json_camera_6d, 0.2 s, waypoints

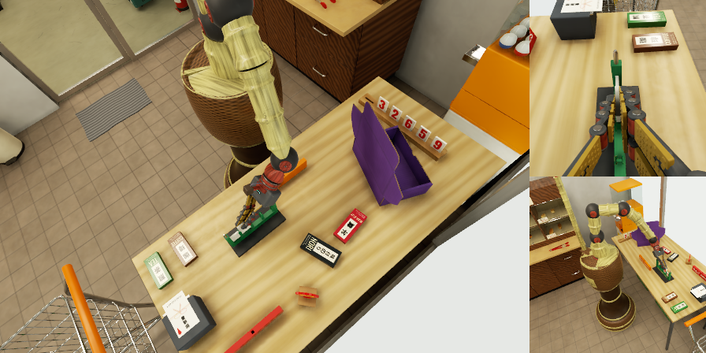R -70 156 996, -46 75 48, -61 -66 44, 5. Base. Camera 1870, -14 -45 -88
{"arm": {"position": [-0.070, 0.156, 0.996], "rotation": [-0.647, 0.092, -0.757, -0.609, -0.660, 0.441], "gripper": 0.005}, "base": [0.000, 0.000, 0.000]}

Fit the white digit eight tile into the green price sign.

{"arm": {"position": [-0.069, 0.158, 1.001], "rotation": [-0.646, 0.093, -0.758, -0.610, -0.660, 0.439], "gripper": 0.000}, "base": [0.000, 0.000, 0.000]}
